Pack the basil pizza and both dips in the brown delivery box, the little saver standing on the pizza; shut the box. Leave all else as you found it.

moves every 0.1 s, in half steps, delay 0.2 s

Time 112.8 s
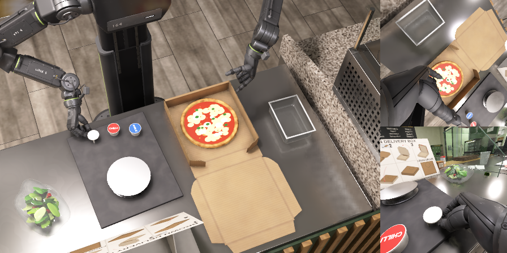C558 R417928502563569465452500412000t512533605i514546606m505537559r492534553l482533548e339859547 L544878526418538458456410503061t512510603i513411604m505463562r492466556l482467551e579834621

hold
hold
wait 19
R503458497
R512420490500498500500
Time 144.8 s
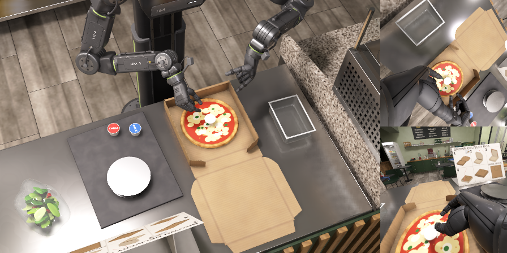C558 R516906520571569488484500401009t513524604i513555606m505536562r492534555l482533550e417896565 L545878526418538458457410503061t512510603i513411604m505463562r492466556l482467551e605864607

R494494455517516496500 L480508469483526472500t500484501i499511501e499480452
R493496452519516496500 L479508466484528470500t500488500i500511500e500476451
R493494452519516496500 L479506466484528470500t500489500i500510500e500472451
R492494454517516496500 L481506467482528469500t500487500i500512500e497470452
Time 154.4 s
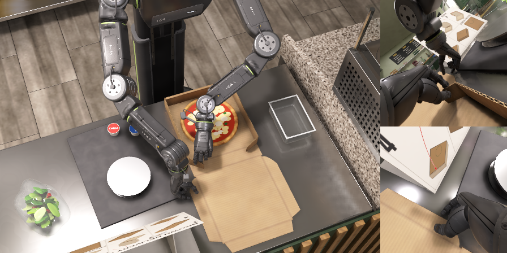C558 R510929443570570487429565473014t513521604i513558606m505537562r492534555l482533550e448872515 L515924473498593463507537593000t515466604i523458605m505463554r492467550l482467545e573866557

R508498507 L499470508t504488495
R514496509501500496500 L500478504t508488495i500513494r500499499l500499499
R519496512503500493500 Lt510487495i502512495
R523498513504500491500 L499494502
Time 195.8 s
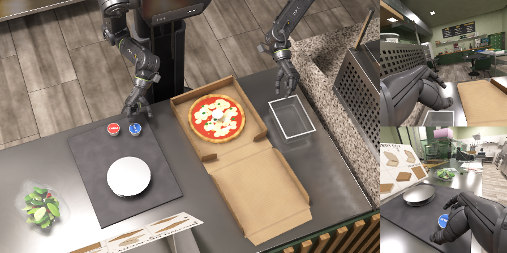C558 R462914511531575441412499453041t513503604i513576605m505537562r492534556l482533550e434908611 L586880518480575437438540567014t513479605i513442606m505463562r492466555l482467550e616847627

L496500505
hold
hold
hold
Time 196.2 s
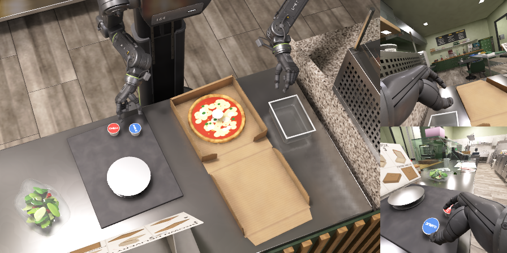C558 R454915514529574440410499456041t513503604i513576605m505537562r492534556l482533550e430905616 L585879522481574436447548570014t513479605i513442606m505463562r492466555l482467550e616845632

R497502501
R503516493
R509532482
R514540475
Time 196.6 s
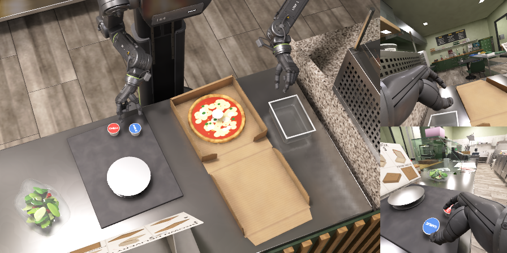C558 R455916514528575440410499457041t513503604i513576605m505537562r492534556l482533550e430905616 L585880522481574436447547571014t513479605i513442606m505463562r492466555l482467550e616845632

R514540475e506510479
R510534478
R507526481
R504516489
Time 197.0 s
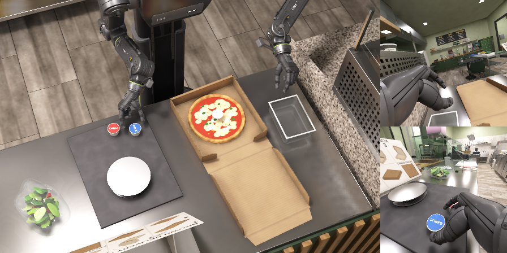C558 R457922510528575440410499457041t513503604i513576605m505537562r492534556l482533550e432907613 L586880522481574436447547571014t513479605i513442606m505463562r492466555l482467550e616844632

hold
L497498501
hold
hold
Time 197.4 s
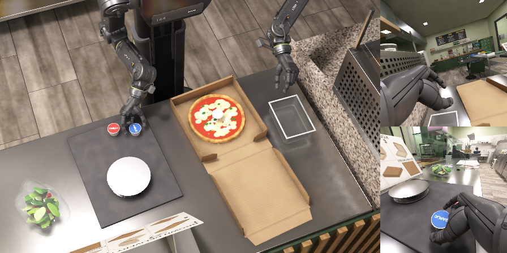C558 R458925508528575440410499457041t513503604i513576605m505537562r492534556l482533550e432908611 L586880522481574436447547571014t513479605i513442606m505463562r492466555l482467550e616844632

Rt500507500i500494500
Rt500513500i500488500
Rt500513500i500487500
Rt500501500i500498500
Rt500504500i500495500m500500499r500500499l500500499
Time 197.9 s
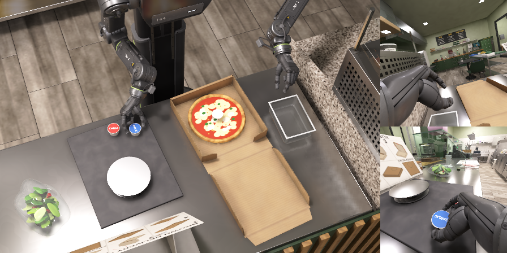C558 R458925508528575440410499457028t513511604i513568605m505537562r492534556l482533550e432908611 L586880522481574436447547571014t513479605i513442606m505463562r492466555l482467550e616844632

Rt501509499i501491499m500500497r500500497l500500498
Rt501511498i501489498l501500498
Rt501513498i501487498m500500497l501500498
Rm500500497r500500498l501500498
Rr500500498
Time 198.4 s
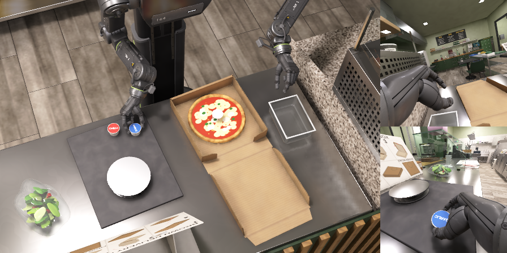C558 R458925508528575440410499457025t513514604i513565605m505537560r492534553l482533549e432908611 L586880522481574436447547571014t513479605i513442606m505463562r492466555l482467550e616844632

Rm500500497r500500498l500500498
Rr500500498l500500498
R513482501498494499500
R539452500498486499500m500500498r500500498l500501498
R566432500500476500500e520514469
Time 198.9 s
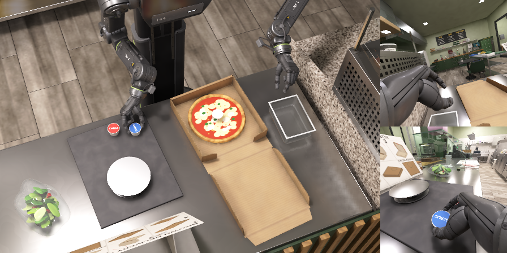C558 R458925508529575440410499456024t513514604i512564605m505537556r492533550l482533546e432908611 L586880522481574436447547571014t513479605i513442606m505463562r492466555l482467550e616844632

R587430501500470500500e529518458
R601444500500466500500m500501498r500501499l500501499e532518455
R610464499501464498500e536514456
R617480497501464498500e529512447
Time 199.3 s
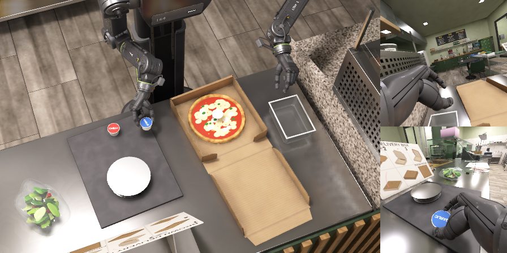C558 R471914508537574444417499444024t513514604i512564605m505537554r492533549l482534544e436910606 L586880522481574436447547571014t513479605i513442606m505463562r492466555l482467550e616845632

R618490498501464498500e528510444
R618494498500462500500t500513498r500501499e524510436
R620496499500462500500e528508438
R620494499500462500500e528506432
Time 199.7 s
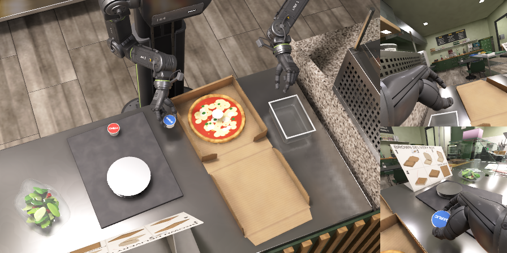C558 R493911507548575454431499428025t513514604i512564605m505538552r492534548l482535543e442912597 L586880522481574436447547570014t513479605i513442606m505463562r492466555l482467550e616844632

R620494499501462498500e532502429
R620496499501462498500e533500420
R620498499501464498500e532496416
R618502498501464498500e532490411
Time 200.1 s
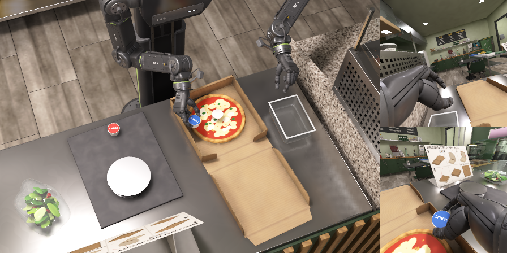C558 R515910507557575466449499414025t512514604i512564605m505538552r492535547l482535543e447913586 L586880522481574436447547571014t513479605i513442606m505463562r492466555l482467550e616844632

R618508498501466498500e534482412
R618516498501466498500e537478415
R618522498501468498500e536470411
R617528497501470498500e538464407
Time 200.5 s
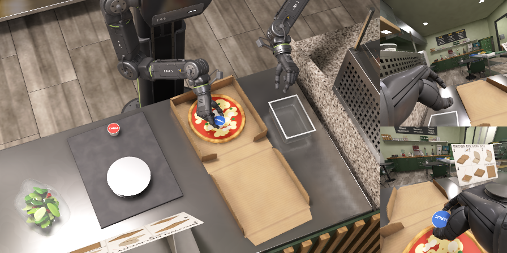C558 R537911507563575478468499405025t512514604i512564605m505538552r492535547l482535543e454912571 L586880522481574436447547570014t513479605i513442606m505463562r492466555l482467550e616845632

R615534497501472498500e544456412
R589530496501478498500e538460429
R550516498
hold
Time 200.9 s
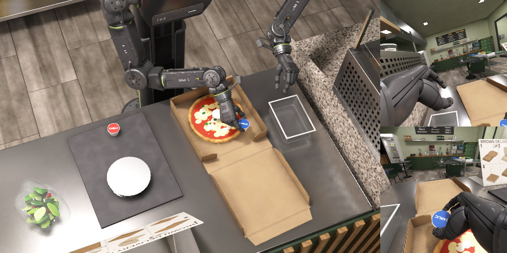C558 R559916507566575489485499401025t512514604i512564605m505538552r492535547l482535543e461906555 L586880522481574436447547570014t513479605i513442606m505463562r492466555l482467550e616844632

hold
R497500501
hold
hold
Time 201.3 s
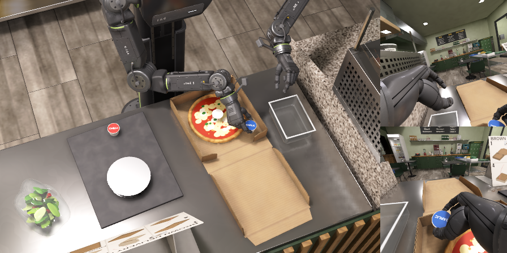C558 R563918507566574492489499401025t512514604i512564605m505538552r492535547l482535543e464903550 L585880522481574436447547571014t513479605i513442606m505463562r492466555l482467550e616844632

R497518501e496496488
R497536501500498500500t502513498r499501499e490494481
R496544500e490496486
R494538500e493500495
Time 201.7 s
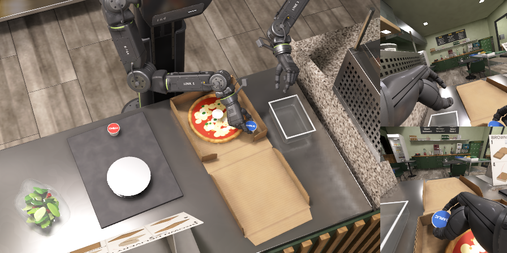C558 R563920507566574492489500401025t512514604i512564605m505538552r492535547l482535543e463903550 L586880522481574436447547571014t513479605i513442606m505463562r492466555l482467550e616844632

R495530502
R497522503
R497514501
hold
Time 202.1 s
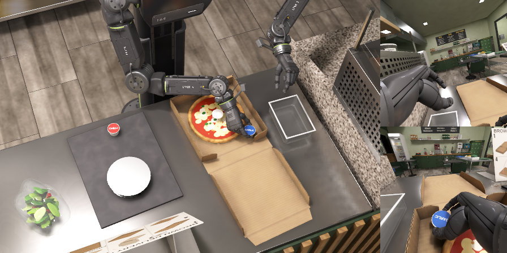C558 R563927507566574493489500401025t513514604i512564605m505538552r491536547l482535543e462903549 L586880522481574436447547571014t513479605i513442606m505463562r492466555l482467550e616844632

R497502501
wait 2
Rt500506499i500494499
Rt500499500i500500501
Ri500501500
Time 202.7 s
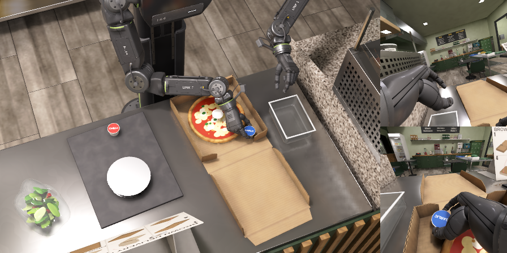C558 R563928507567574493490499401025t513514604i513564605m505538552r491536547l482535543e462903549 L586880522481574436447547571014t513479605i513442606m505463562r492466555l482467550e616844632

Rt500498500i500502500
Rt500498500i500502499
Rt500497500i500503500
Rt500494500i500506500m500499504r500499503l500500501
Rm500498506l501498503
Ri500504500m500498506r500499506l500498505
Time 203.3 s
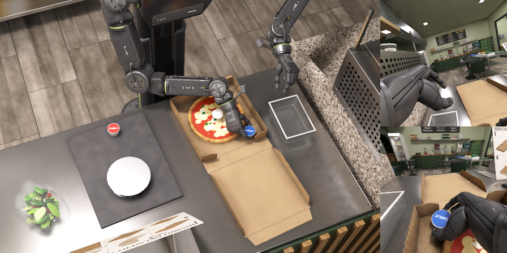C558 R563928507566574493490500401029t513511604i512567605m505538552r491536547l482535543e462903549 L586880522481574436447547571014t513479605i513442606m505463562r492466555l482467550e616844632

Rm500500505r500499505l500499502
Rm500501504r500500503l500500501
Rm500501503r500500502l501500501
Rr500500502
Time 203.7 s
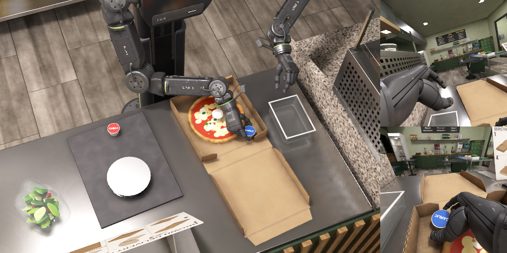C558 R563928507566574493490500401036t513506604i512572605m505536559r491534552l482533547e462903549 L586880522481574436447547571014t513479605i513442606m505463562r492466555l482467550e616844632

Rm500500501
Rl500500501
Rt499500500l500500502
Re500492483
Re496478455
Re493462435
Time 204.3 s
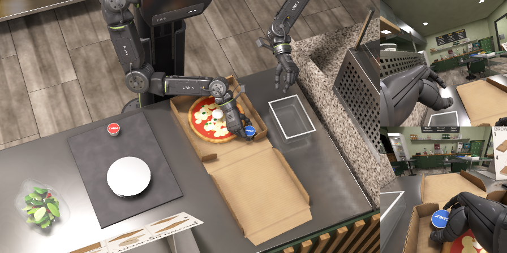C558 R563928507566574493490500401037t513506604i512573605m505537562r491534555l482533549e462903549 L586880522481574436447547571014t513479605i513442606m505463562r492466555l482467550e616844632

Re494452425
R496494500t500498500i500503500e497448428
R491474501t500497500e495458445
R485448501e490468460
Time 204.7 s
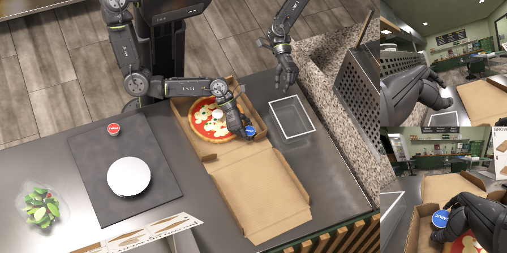C558 R563928507566574492489499401037t512506604i512573605m505537562r491534555l482533550e460898540 L586880522481574436447547571014t513479605i513442606m505463562r492466555l482467550e616844632

R477420504e485474466
R464406504501500503500e478476468
R437420504500500504500e453484471
R409446504502500507500e429476462
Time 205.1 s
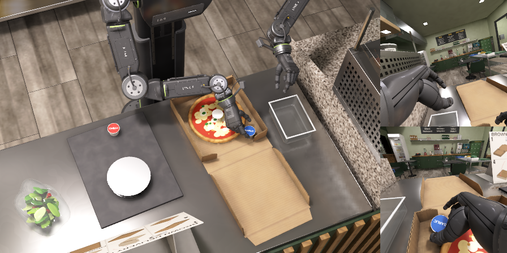C558 R561920507566574492489499401041t512503604i512575605m505537562r491534555l482533550e458891531 L586880522481574436447547571014t513479605i513442606m505463562r492466555l482467550e616844632

R392474504501500509500e416412418
R382490502503502510500e416368401
R373500496502504511500e414362416
R368502497504504512500e409396452
